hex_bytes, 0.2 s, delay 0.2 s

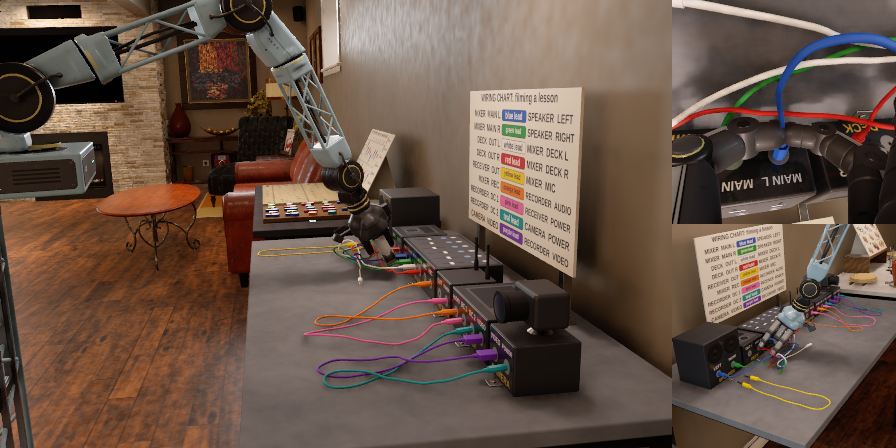R 131 437 1618, 44 87 23, -19 -16 97, 0, tips 0 -10 156, 30 108 170, 0 7 158, -30 99 175. Camera 469, -1 20 98, 100 3 0

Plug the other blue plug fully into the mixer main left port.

7F58057F9800800800FF88008008008007B1821800800800800800800
